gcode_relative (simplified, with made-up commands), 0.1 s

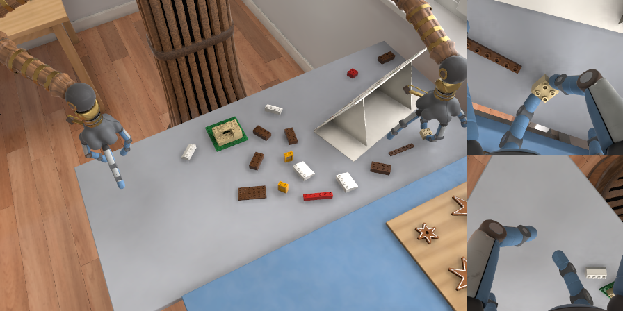R 388 -479 123, 0 0 -100, 5 100 0, 41, tips 0 -30 179, 146 0 157, 0 30 179, -146 0 157. L 769 535 47, 0 0 -100, -95 30 0, 26, tips 0 21 178, 131 0 168, 0 -24 178, -131 0 169. Base. Camera 1342 -357 1197, -56 18 -81, 42 90 -9

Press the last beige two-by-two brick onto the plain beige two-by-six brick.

T1 G91 G1 X0.0 Y0.0 Z0.0 A0.0 B0.0 C0.0 S41.4
T2 G91 G1 X2.4 Y-14.1 Z17.3 A0.0 B0.0 C0.0 S11.0
T2 M100 (index) -2.0 0.0 1.0
T2 M100 (ring) 2.6 0.0 1.6
